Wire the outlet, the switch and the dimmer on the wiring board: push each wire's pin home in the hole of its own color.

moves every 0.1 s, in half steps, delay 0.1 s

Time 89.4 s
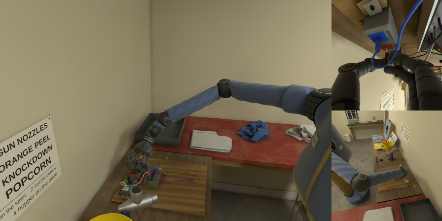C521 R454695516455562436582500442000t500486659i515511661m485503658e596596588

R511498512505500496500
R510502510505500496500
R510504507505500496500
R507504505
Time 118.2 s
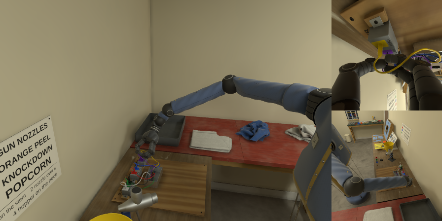C521 R462696551457567439582500442000t500487659i515504658m485504658e605591594

R502504497
R502508497
R502512497
R502514497
R503518495
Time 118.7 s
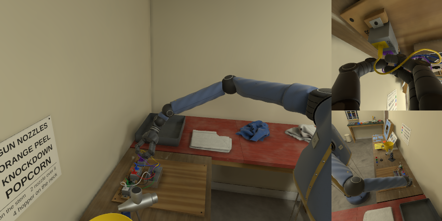C521 R462697552457566439582500442000t500487659i515504658m485504658e605592594

R503520495
R502520497
R502522497
R502522497501500498500
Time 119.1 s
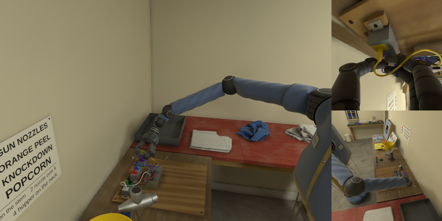C521 R462698551457566439582500442000t500488658i515504658m485504657e605593593

hold
hold
R505506496t500503498i500502500m500500502
R505492496t500492500i500514502m500512504
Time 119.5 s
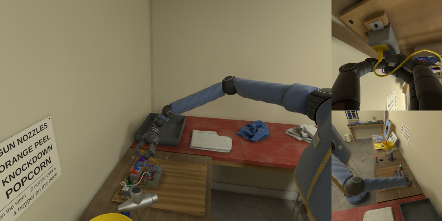C521 R462698551457566439582501442000t500488658i515504658m485505656e604593593

R503488495t500481502i500524502m500523504
R504482498t500477501m500528503
R508464503i500519501m500521501
R512444511i500511500m500511500
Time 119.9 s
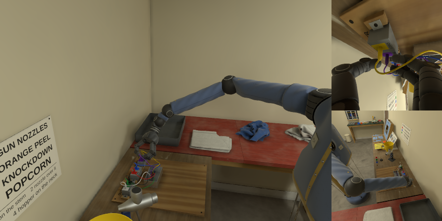C521 R462697552457567439582500442030t500472660i515524660m485524660e605592594

R526432515501504498500e530466513
R544430518502510497500e551460525
R559428516505516496500
R566426509506520495500
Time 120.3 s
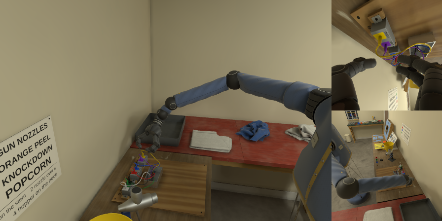C521 R468684556455568442579500439048t500464659i515534660m485535660e614584598

R571426506506522492500
R572432501507524490500
R568438501507522493500
R560444500507520493500e563478514
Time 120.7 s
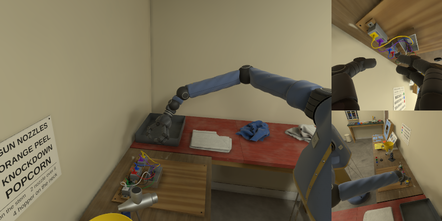C521 R483669558449573453567499426048t500464659i515535660m485535660e635577605

R546456500505516493500
R533468498503510495500
R517486497
hold
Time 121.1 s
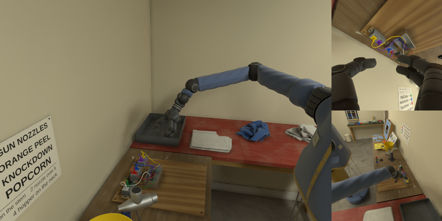C521 R494660559447576463557500418048t500464659i515535660m485535660e647574608

R501498498498500499500
hold
hold
hold
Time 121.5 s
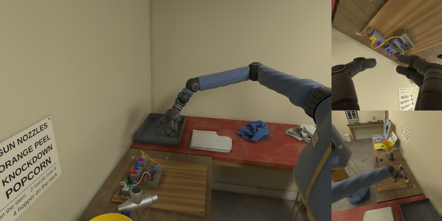C521 R494660559447576463557499418048t500464659i515535660m485535660e647574608

hold
hold
hold
hold
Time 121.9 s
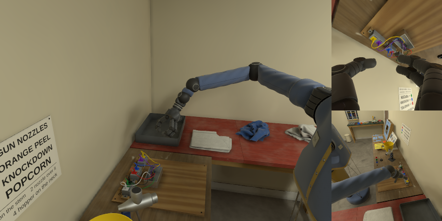C521 R494660559447576463557499418048t500464659i515535660m485535660e647574608

hold
hold
hold
hold
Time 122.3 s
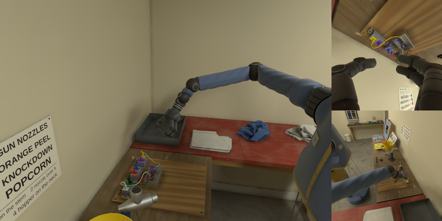C521 R494660559447576463557499418048t500464659i515535660m485535660e647574608

done
